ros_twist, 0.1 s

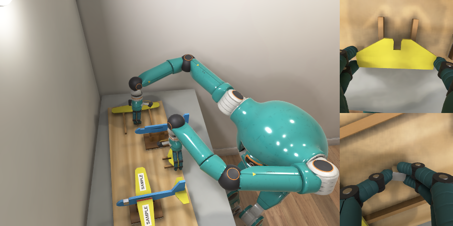R 443 -553 30, 8 10 -99, 60 79 13, 9, tips 0 -13 144, 12 9 144, -12 17 147. L 417 -228 52, 0 0 -100, -35 -94 0, 109, tips 0 64 147, 12 -63 147, -12 -63 148. Base. Camera 825 348 1022, -39 -60 -70, -84 54 1

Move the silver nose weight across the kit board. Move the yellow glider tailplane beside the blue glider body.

right_twist: {linear: {x: 0.000, y: 0.000, z: 0.000}, angular: {x: 0.00, y: 0.00, z: 0.00}}
right_gripper: {position: 0.000}
right_thumb: {thumb_x: 0.000, thumb_y: 0.000, thumb_z: 0.000}
right_index: {index_x: 0.000, index_y: 0.000, index_z: 0.000}
right_middle: {middle_x: 0.000, middle_y: 0.000, middle_z: 0.000}
left_twist: {linear: {x: -0.166, y: 0.073, z: 0.054}, angular: {x: -0.01, y: -0.01, z: -0.04}}
left_gripper: {position: 0.092}
left_thumb: {thumb_x: 0.000, thumb_y: 0.000, thumb_z: 0.000}
left_index: {index_x: 0.000, index_y: 0.009, index_z: 0.000}
left_middle: {middle_x: 0.000, middle_y: 0.000, middle_z: 0.000}
cmd_vel: {linear: {x: 0.000, y: 0.000}, angular: {z: 0.00}}
